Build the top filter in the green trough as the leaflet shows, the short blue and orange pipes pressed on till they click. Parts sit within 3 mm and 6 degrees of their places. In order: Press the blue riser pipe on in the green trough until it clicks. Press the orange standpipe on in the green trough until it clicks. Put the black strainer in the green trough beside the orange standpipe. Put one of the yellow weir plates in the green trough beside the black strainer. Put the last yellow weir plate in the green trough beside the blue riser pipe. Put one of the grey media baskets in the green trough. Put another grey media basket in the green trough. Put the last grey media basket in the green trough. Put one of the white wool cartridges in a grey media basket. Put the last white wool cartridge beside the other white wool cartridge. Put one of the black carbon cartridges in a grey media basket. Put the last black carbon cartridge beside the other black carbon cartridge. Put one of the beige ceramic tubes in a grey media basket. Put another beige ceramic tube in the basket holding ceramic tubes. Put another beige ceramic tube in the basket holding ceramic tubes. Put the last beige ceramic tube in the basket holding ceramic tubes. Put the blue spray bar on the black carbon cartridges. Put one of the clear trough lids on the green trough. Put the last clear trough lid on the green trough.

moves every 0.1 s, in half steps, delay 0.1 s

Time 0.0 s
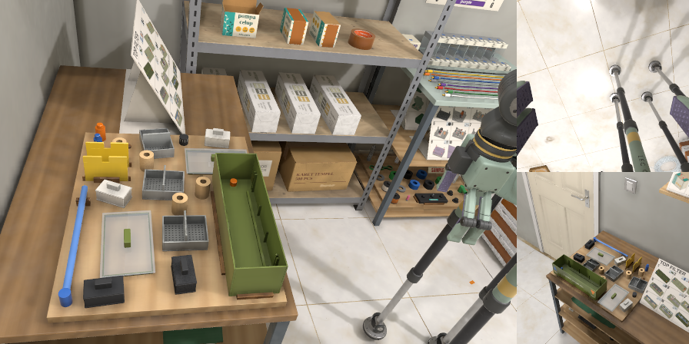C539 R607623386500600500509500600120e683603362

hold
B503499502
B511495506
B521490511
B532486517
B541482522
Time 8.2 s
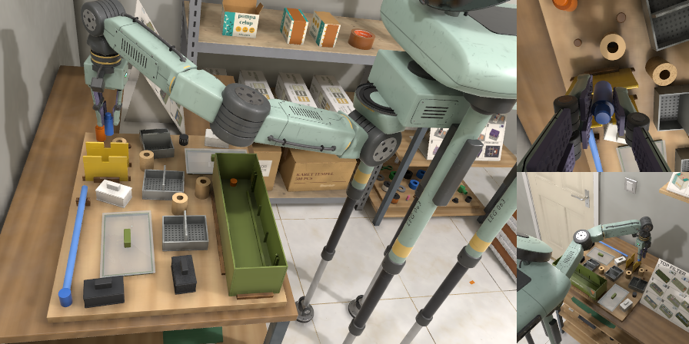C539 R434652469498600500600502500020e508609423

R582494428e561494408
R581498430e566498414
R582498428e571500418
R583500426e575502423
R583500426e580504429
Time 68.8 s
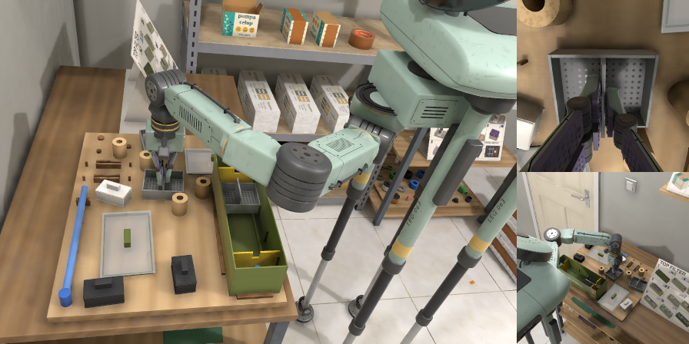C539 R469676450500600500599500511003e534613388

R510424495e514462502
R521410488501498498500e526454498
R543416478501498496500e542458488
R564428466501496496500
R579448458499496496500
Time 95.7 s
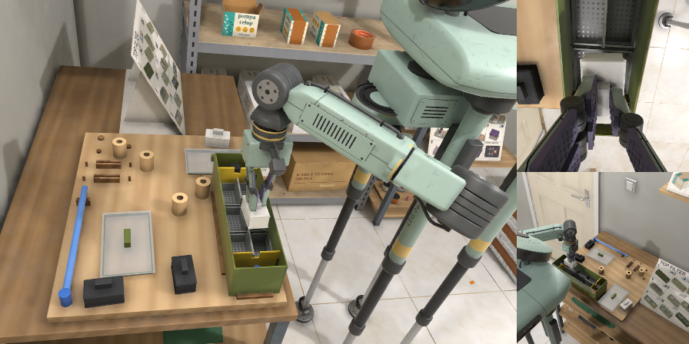C539 R524648407502600490598500521011e603603374

R518506491e520508502
R505510497501500498500e504504499
R500510500e500500500
R498506499e500500500
Re501504498
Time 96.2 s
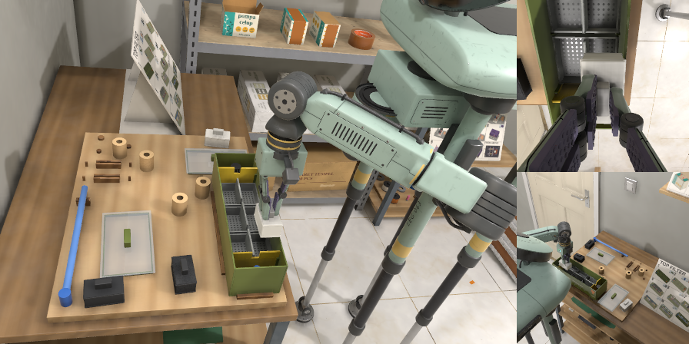C539 R529649405502599490598500518011e609605376

hold
R500500500
hold
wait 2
R501524498
R501546496
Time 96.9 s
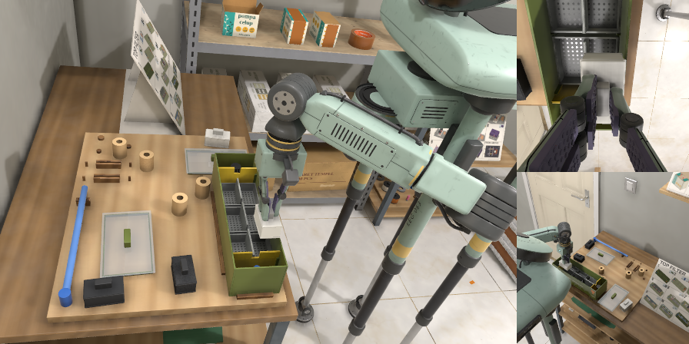C539 R529650405502599490598500518011e609605375

R499560497e504524493
R498560499
R498548499
R498530499
R497518501
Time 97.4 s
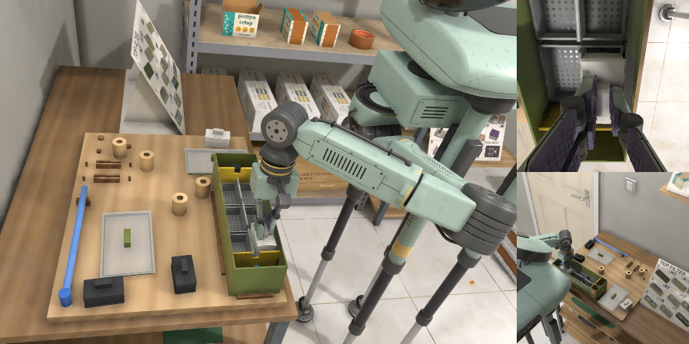C539 R529664404502599490598500518011e610611373

R499514504
R499514502502500501500
R500514500504500501500
R502516494512500502500
R503518490518500504500
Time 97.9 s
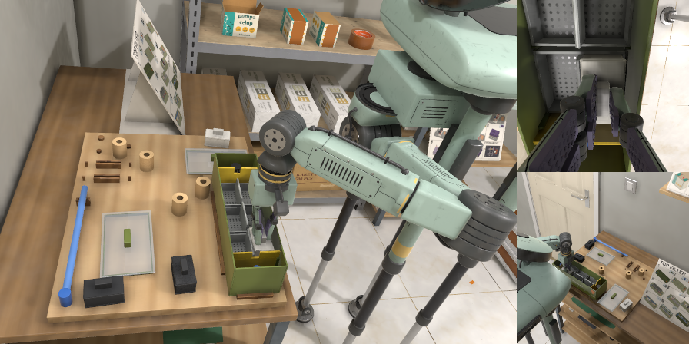C539 R529668404502600492598500518011e610614373

R502522492514500502500e523528501
R501522498
R500514500
hold
hold
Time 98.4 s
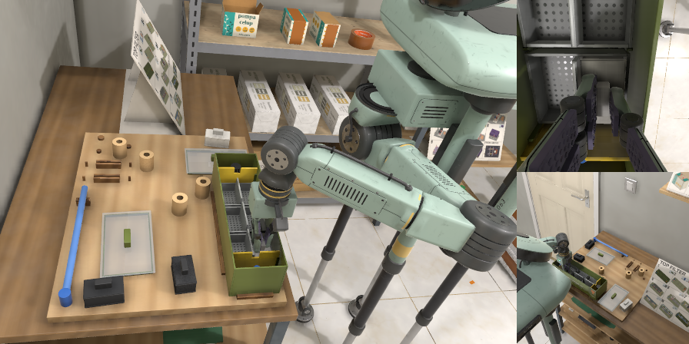C539 R529673403500600500598500518011e614620373

R500502500500500500510
R500502500500500500504
hold
R500502500
R500488500
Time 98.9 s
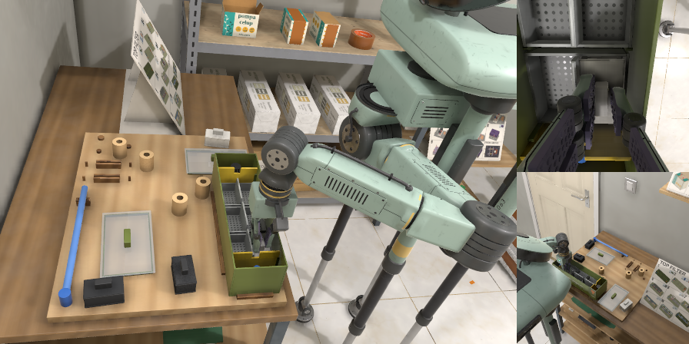C539 R529673403500600500598500518015e614621373

R500464500
R500438500
R499418502e496456507
R494412517500494500500e487442508
R488416542500484500500e472436510
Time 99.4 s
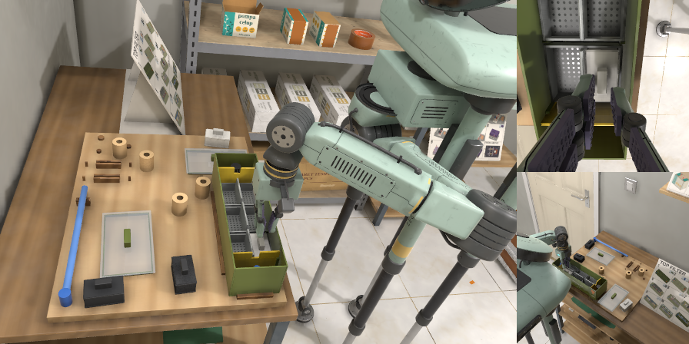C539 R529658404500600500598500519015e613615374

R481438565500476500500e459434510
R475466578501470498500e450434511
R475488584501464498500e444442511
R474504586502462501500e430472501
R474512586502462501500e416496492
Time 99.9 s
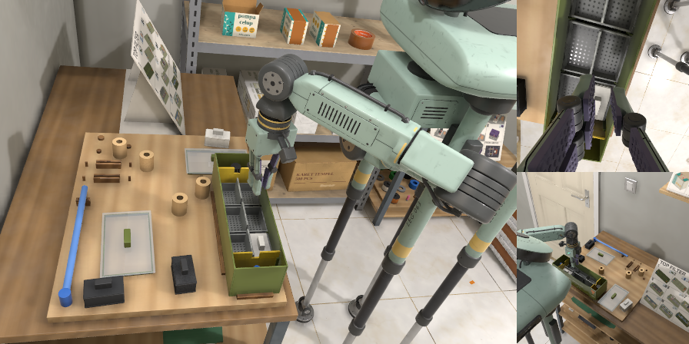C539 R523647423500600499590500544015e602597377

R475516584502464501500e403516488
R472518586502464501500e399514495
R473520584502464501500e396510504
R475520584500462500500e395506512
R475518584502462501500e397508519
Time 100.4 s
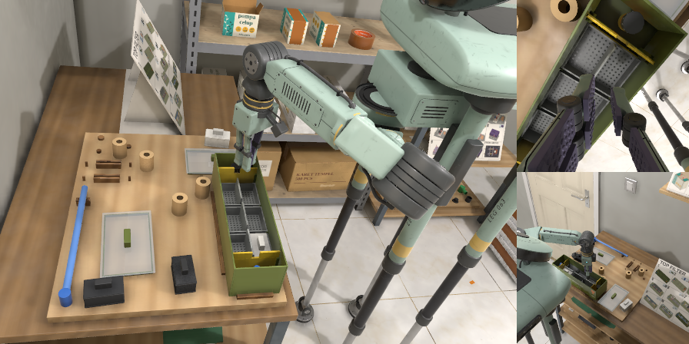C539 R516651446500600500570500572015e576598376

R474518586502462501500e393512526
R475518584502464501500e393518533
R475518584499464502500e397508545
R473518584499462502500e404506549
R475518584502462501500e411506555
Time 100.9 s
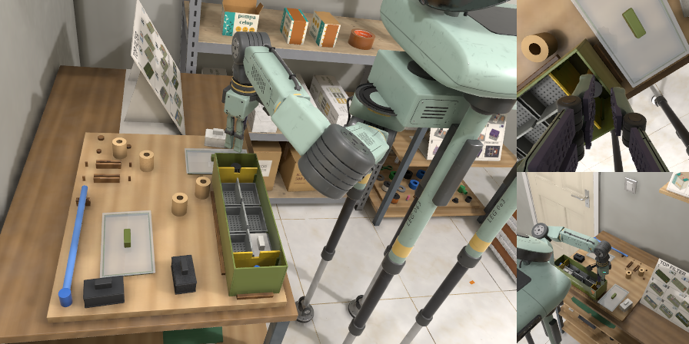C539 R510656469500600499541501591015e547600385

R475518584502462501500e415514557
R474518586502462501500e417518564
R474520588502464501500e425510570
R472518588501468503500e426520573
R474518582501476503500e435524572
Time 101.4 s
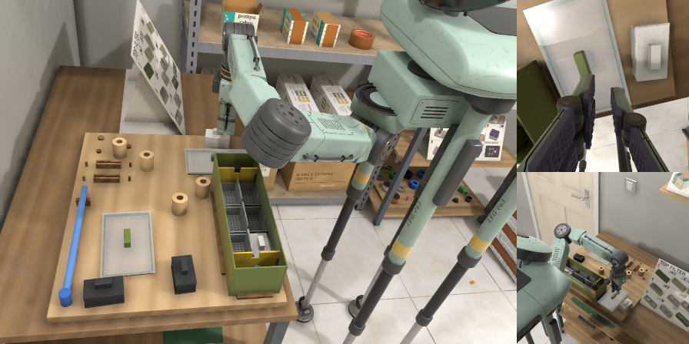C539 R503661493501600500507500600015e523603402

R480516569502484501500e455510561
R483510551
R490504530
hold
hold
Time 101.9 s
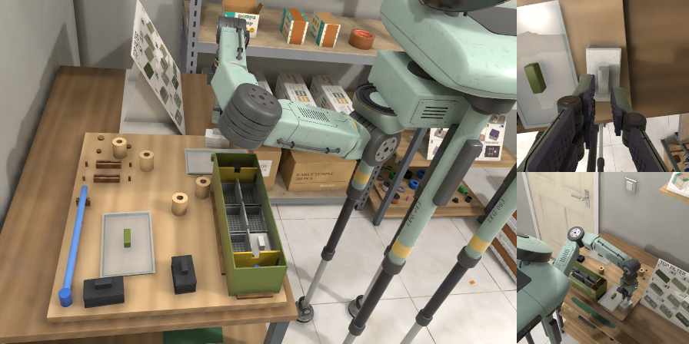C539 R499664507500600500498500600015e512605417

hold
hold
R498516499500500500511
R498534499
R500542500
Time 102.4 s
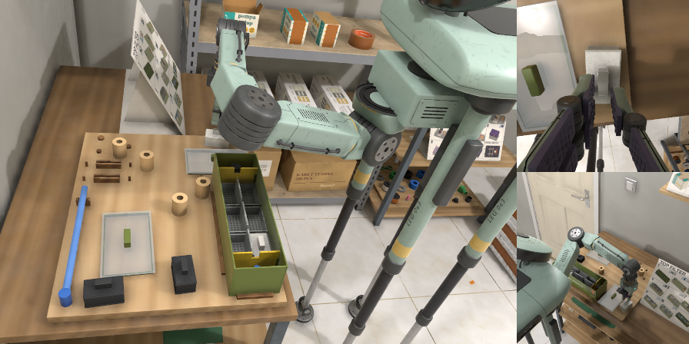C539 R498667506500600500498500600017e512606417

R500540500
R500534500
R500524500
R502514501
R500504500
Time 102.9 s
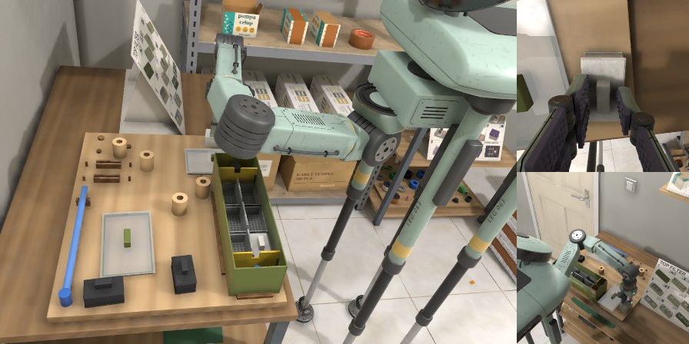C539 R498675507500600500498500600026e510611417

Re502492501
hold
hold
R500500500500500500474
hold
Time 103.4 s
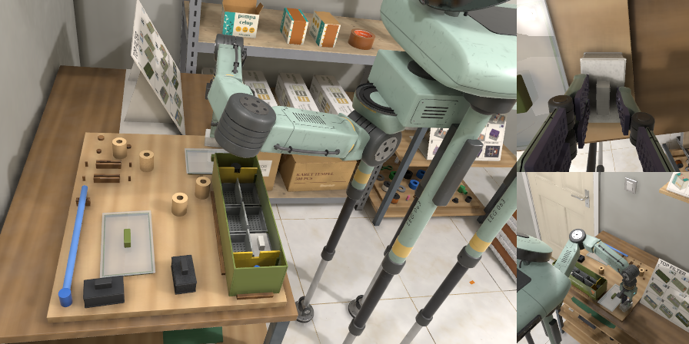C539 R498676507500600500498500600026e510610417

hold
hold
hold
hold
R500496500
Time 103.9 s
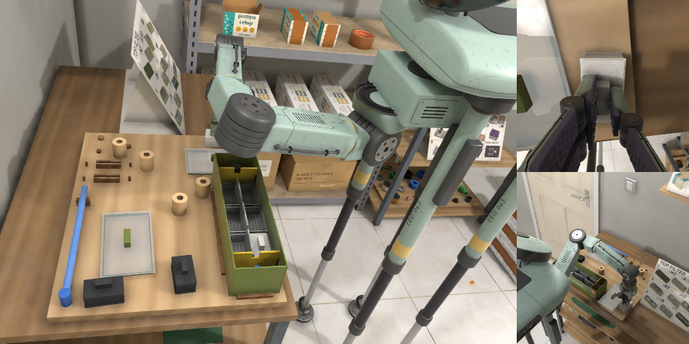C539 R498676507500600500498500600011e510610417

R500474500
R501446498
R502420486500506500500
R506408468500514500500e526466477
R511420447499524497500e534478459
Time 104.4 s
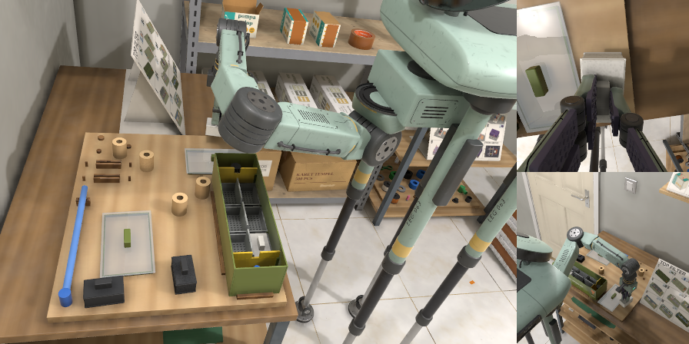C539 R499662504500600500501500600011e512606416

R514440429499532496500e541494446
R516460417499536496500
R516474411497538497500
R516484411497538497500e554512436
R517488409497540495500e567498435
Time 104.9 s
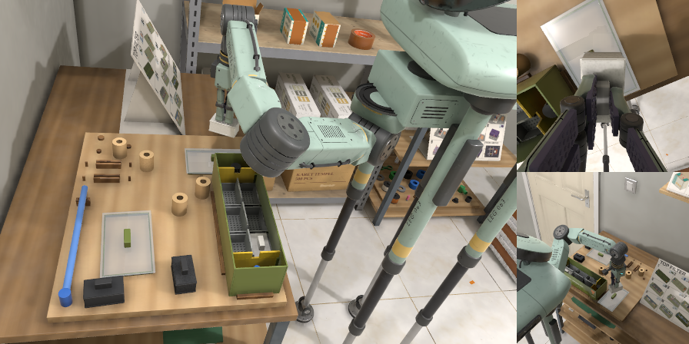C539 R502649484501600500531500595011e523606401

R517492407497540497500e576490440
R517494407497538497500e577498443
R517494409497536497500e579496450
R517492409497538497500e583490457
R517492409497538497500e590484462
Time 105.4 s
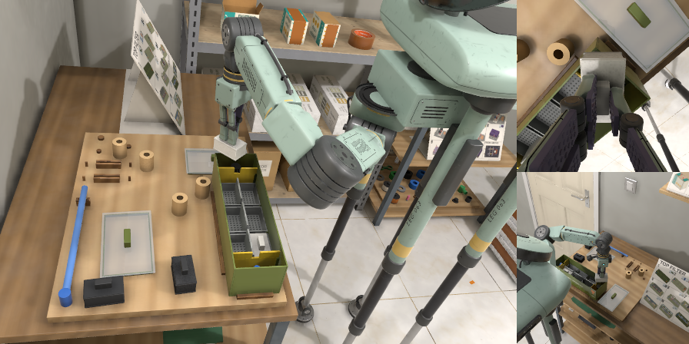C539 R507647459504600497563500578011e544606384

R516494411497538497500e589482470
R516494411496538499500e586492473
R517494409496538499500e585498477
R516494411496538499500e583496483
R515494408496538499500e585490490
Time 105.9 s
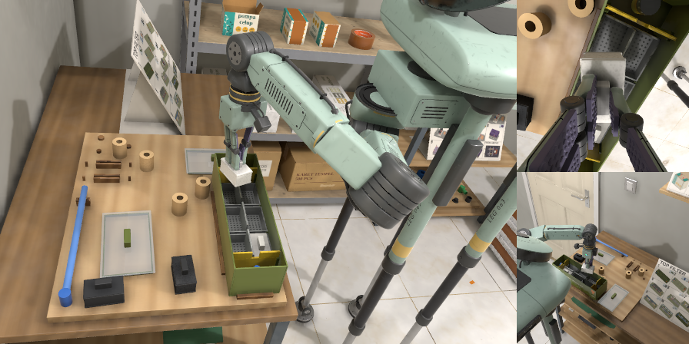C539 R511645435504600494586500551011e568604375

R515494406496538499500e587484497
R517496407496536499500e578496498
R517502407496530499500e568510497
R516510413496522499500e566500502
R509514438498512499500e547496505
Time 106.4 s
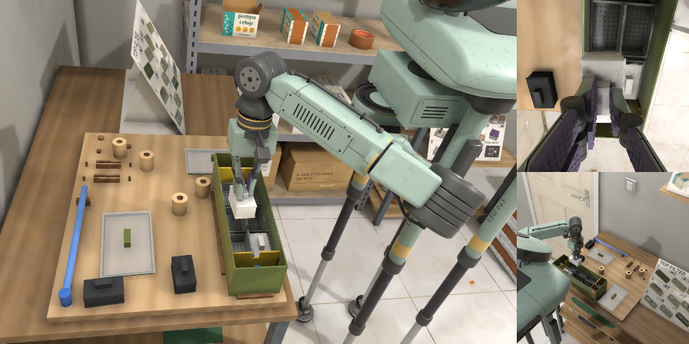C539 R516645409502600491598500522011e590604373

R505518464498506499500e525504500
R502518486
R501514496
R500510500
R500508500
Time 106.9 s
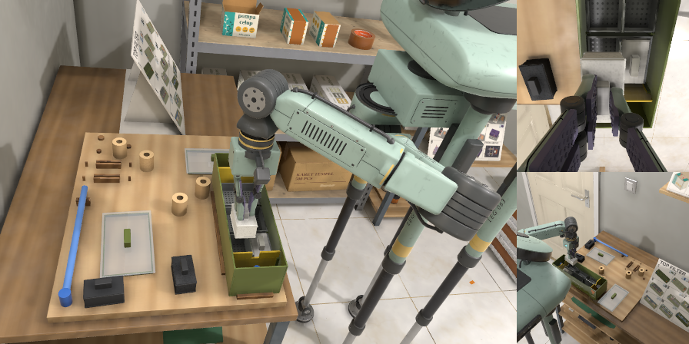C539 R517649402502599490598500518011e597604373

hold
hold
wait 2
R499522497
R499546496
R501560498e504528493
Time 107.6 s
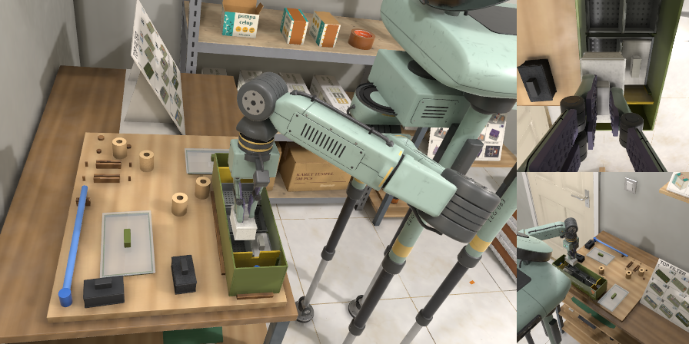C539 R517651402502599490598500518011e597606373

R502558501499500502500e508524494
R504544501e508520496
R504532501e505514497
R502520501
R499514502
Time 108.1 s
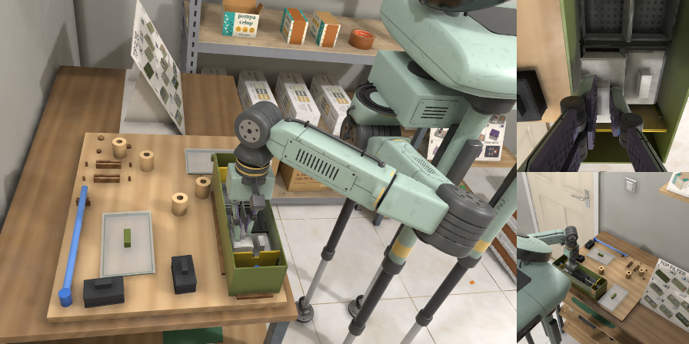C539 R517665402502599490598500518011e598612371

R499512502502500501500
R500514500506500502500
R502518494512500502500
R501520490516500503500
R500520494512500502500
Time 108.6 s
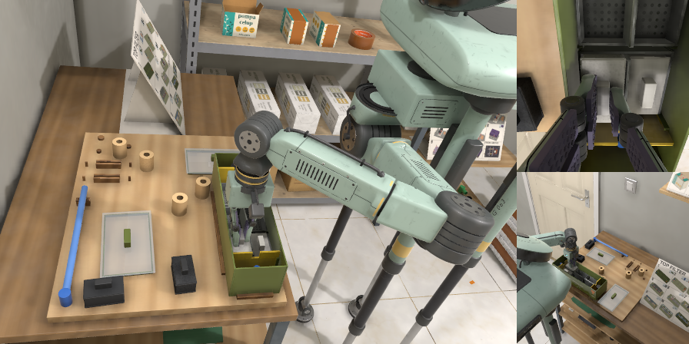C539 R517669402501600494598500518011e600616370

R499520497506500502500
R500514500502500501500
hold
hold
R500502500500500500510
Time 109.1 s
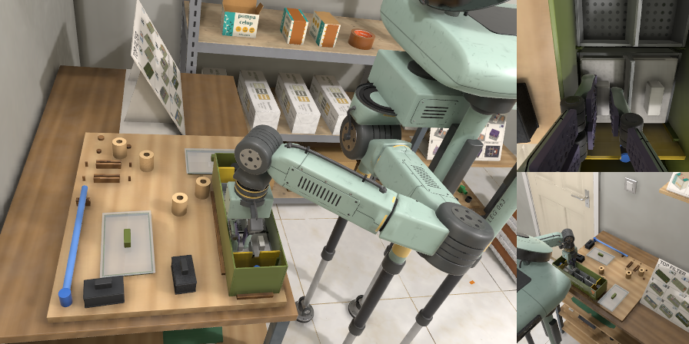C539 R517672401500600500598500518011e602621370

R500502500500500500504
R500498500
R500478500e501482503
R500452500
R500426500
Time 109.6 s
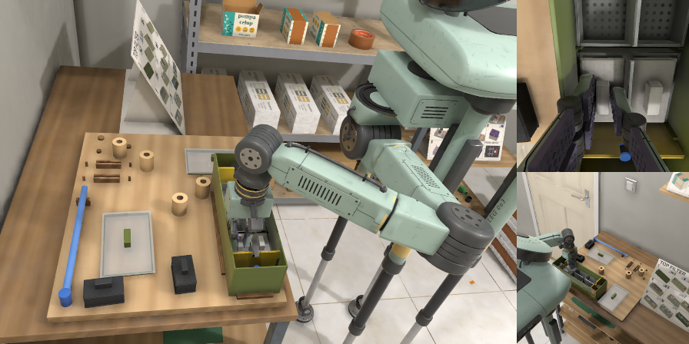C539 R517671401500600500598500518015e602620370

R493416496e489458507
R466436481501496498500e467460504
R438466463501494498500e444476499
R420504453500492500500e432498495
R417532450500492500500e430512494
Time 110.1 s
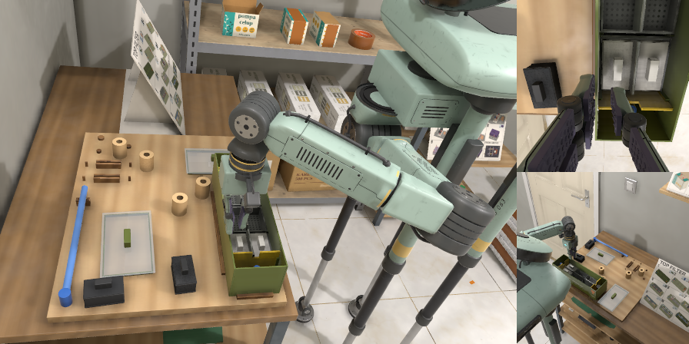C539 R511654397500600500598500520015e595611371

R424542455499492502500e440518496
R433540460497494501500e446518497
R451530470497496501500e458514499
R468520481e475510500
R484510491e492506499
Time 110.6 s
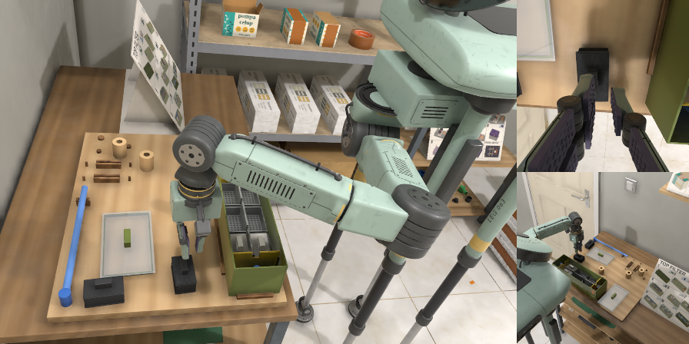C539 R492663386501600501596499526015e579614370

hold
hold
hold
hold
hold
R500518500500500500511
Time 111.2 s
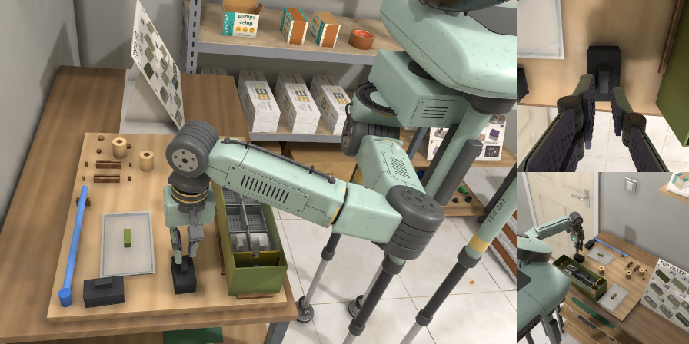C539 R490664385500600500596500527015e578615370

R502536501
R502544501
R500540500
R500536500e505514497
R500526500e503506499
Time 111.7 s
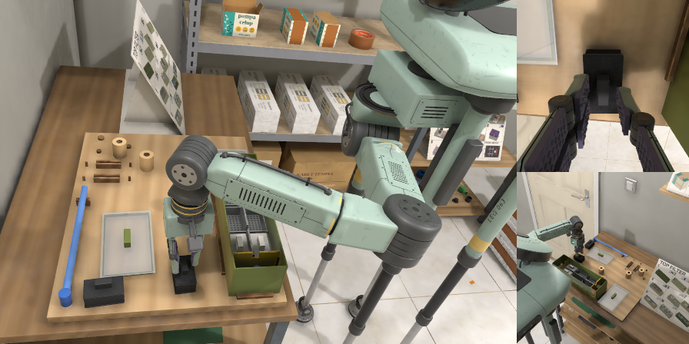C539 R490672385500600500596500527026e579620369

R501512498
R500504500
hold
hold
R500502500500500500490
R500502500500500500490
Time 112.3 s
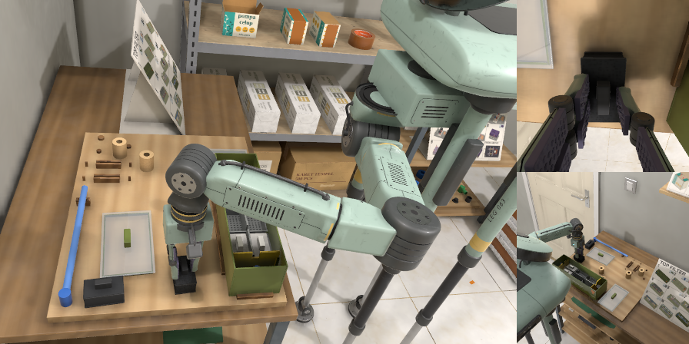C539 R490676385500600500596500527026e579621369

R500502500500500500490
R500502500500500500478
hold
hold
hold
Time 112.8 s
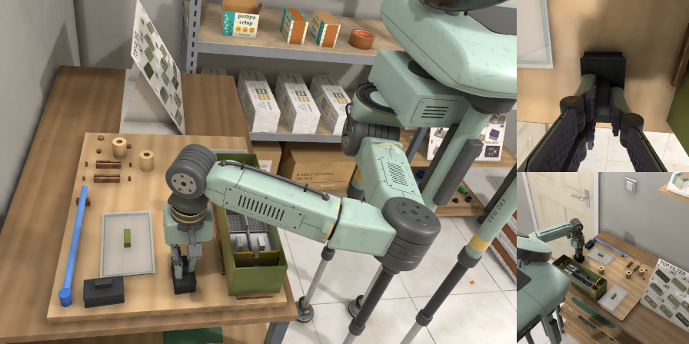C539 R490676384500600500596500527012e579621369

hold
R500488500
R500466500
R503436505
R509416511498502499500e501454509
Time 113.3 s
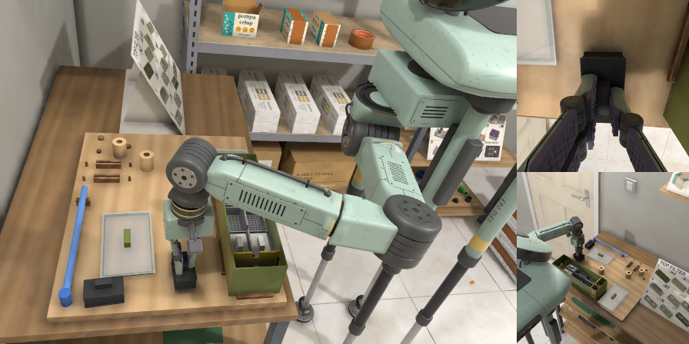C539 R490671385500600500596500527011e579620369

R522410524e513446511
R537420541496504499500e520452511
R549436558496504499500e529460509
R558450569495504496500e529464509
R563466573495504496500e531472508
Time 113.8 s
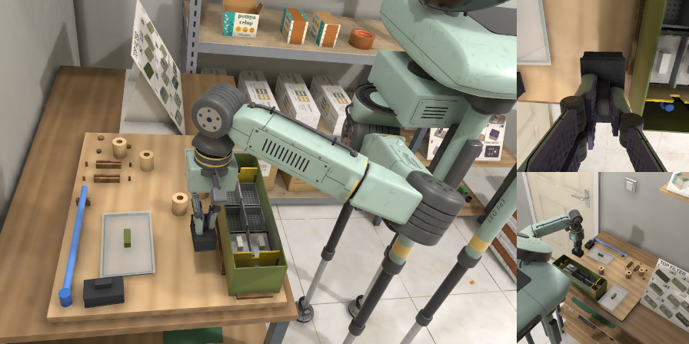C539 R499651395500600496597501524011e583608372

R566478576497504497500e531476508
R567484578497506497500e529478507
R565488578497506497500e524478510
R563494573497504497500e520480509
R558500567499502497500e514484509
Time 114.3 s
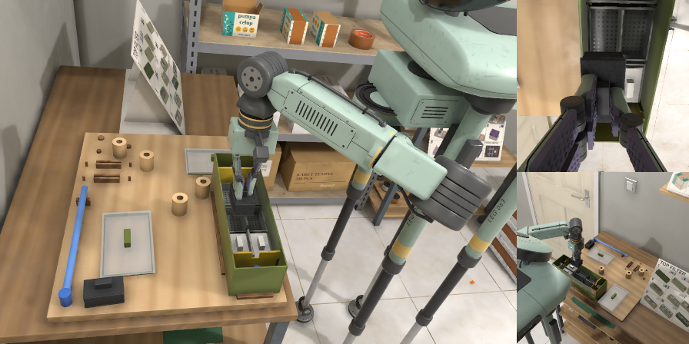C539 R517645415501600491598501519011e591600374

R545508555499502497500
R529516534
R513516517
R506516506
R501512503
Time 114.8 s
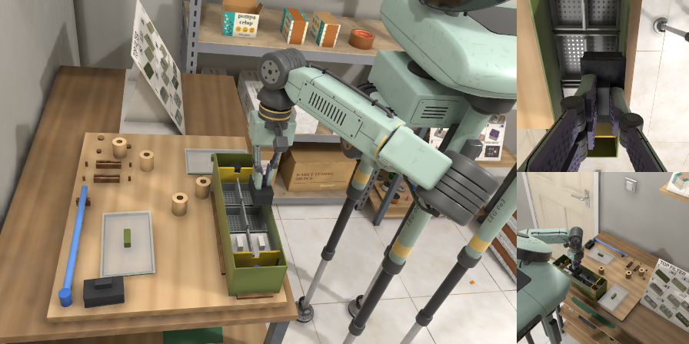C539 R526648425502599489598500518011e594598375

R500508500
R498506499
hold
hold
hold
R501522498
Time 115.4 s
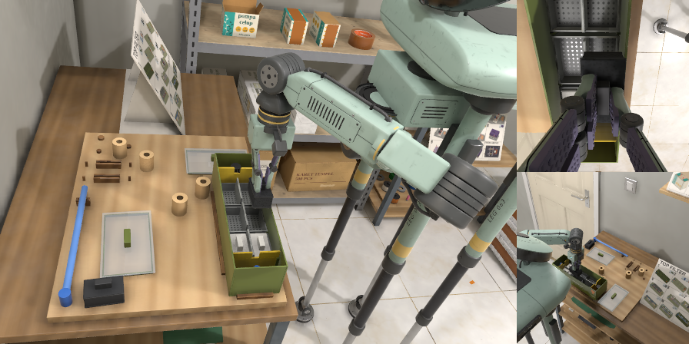C539 R525650425502599490598500518011e594599375

R501546496e504516493
R501560498e505520491
R498558499e501520492
R498546499
R498530499
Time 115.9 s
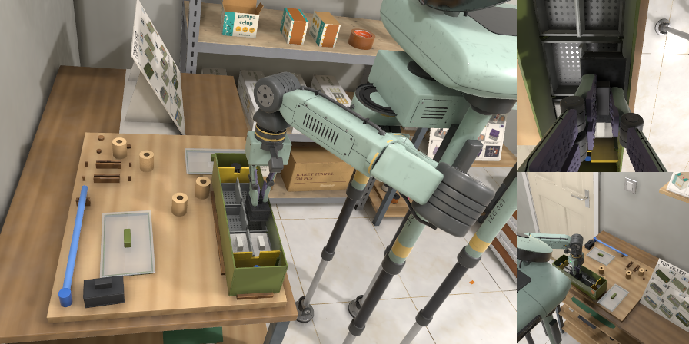C539 R525661425502599490598500518011e593603373

R497518501
R499514504
R499512502502500501500
R501514498506500502500
R502516494511500504500
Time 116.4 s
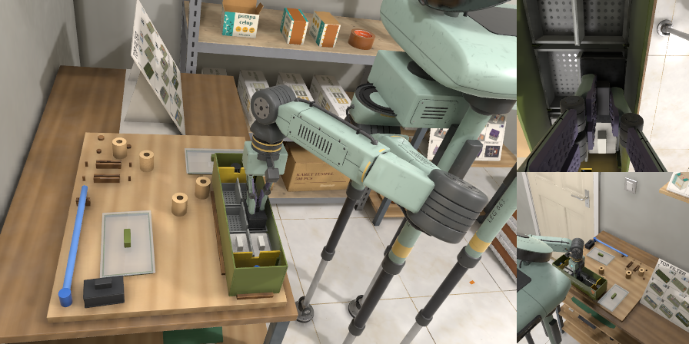C539 R525667425502600490598500518011e592606372

R503518490516500503500
R502520492512500502500
R501522498506500502500
R500514500e504502499
hold
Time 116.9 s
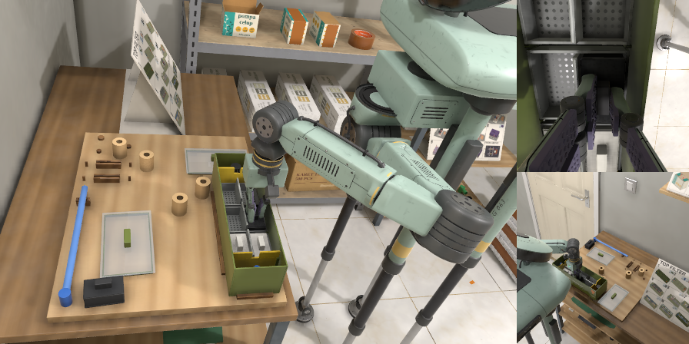C539 R525672424500600500598500518011e598615371

hold
hold
R500500500500500500510
R500500500500500500504
hold
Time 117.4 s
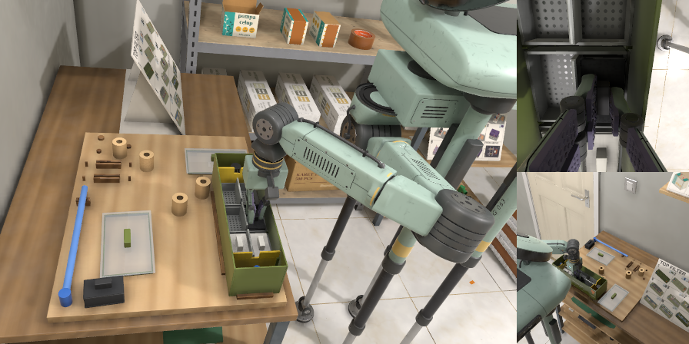C539 R525673424500600500598500518011e599614371

hold
R500488500
R500462500
R500436500
R499416497500498500500e503460511
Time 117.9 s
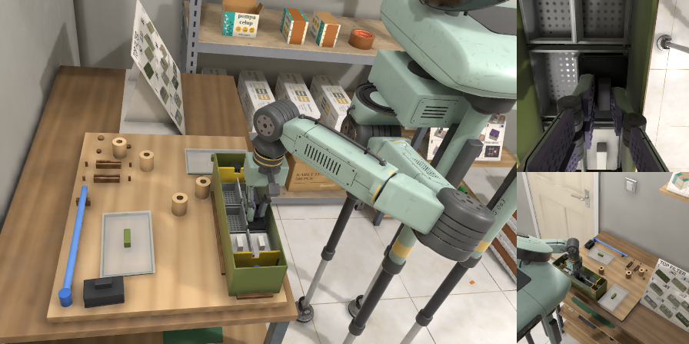C539 R525669424500600500598500518015e599613371

R487414489501490498500e496452513
R467422477501478498500e483452513
R454444466501468498500e475460511
R449468463500464500500e474470508
R450488461500462500500e475478507
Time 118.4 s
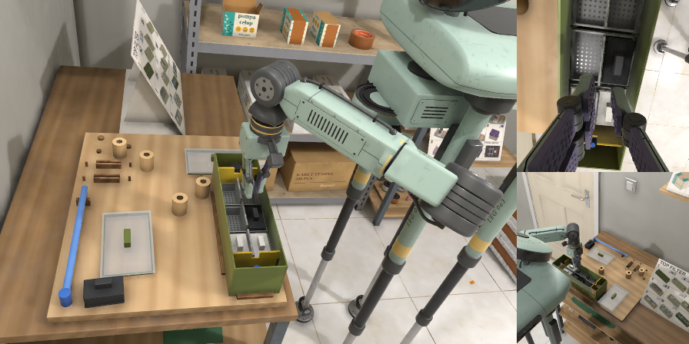C539 R519649419500600500595500532015e596602374

R448500460500462500500e475480507
R448506460499462502500
R448510460499462502500
R450512461499464502500e461520492
R448516460497462501500e458526488
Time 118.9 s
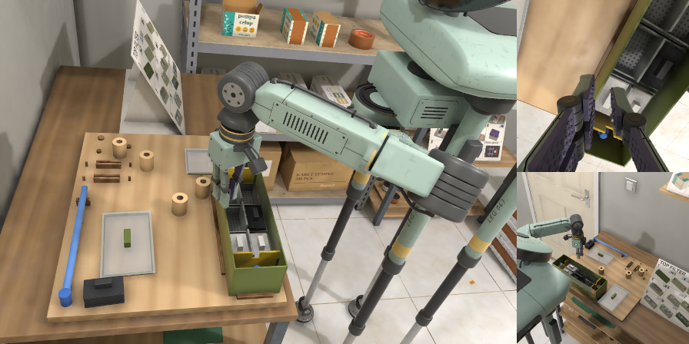C539 R505648409500600501578499563015e589598375

R448518460498462499500e459514495
R449516463499462502500e466502502
R449516463499462502500e465500504
R450516461499462502500e467498504
R450516461499462502500
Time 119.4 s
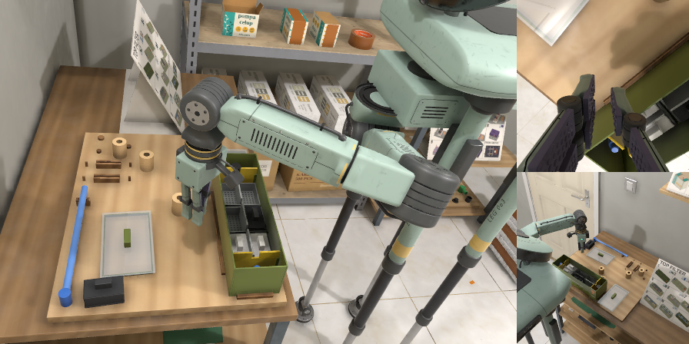C539 R492653398500600501551499586015e578601374

R447516462499462502500
R449516463498464499500
R449516463498464499500
R450516461499462502500e460504508
R452518461499464502500e462506509
